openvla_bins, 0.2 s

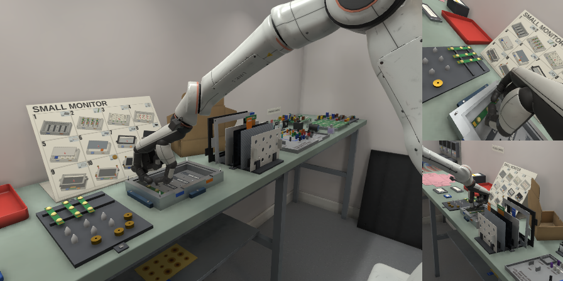R -170 131 744, -2 97 22, -94 -9 32, 0, tips 24 52 155, 26 80 157, 9 64 89, -14 61 80, -31 59 73. Base. Camera 339, -2 -97 -25

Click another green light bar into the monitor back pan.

105 115 113 131 130 129 18 129 122 128 128 135 128 128 127 132 128 126 133 129 126 132 128 128 128
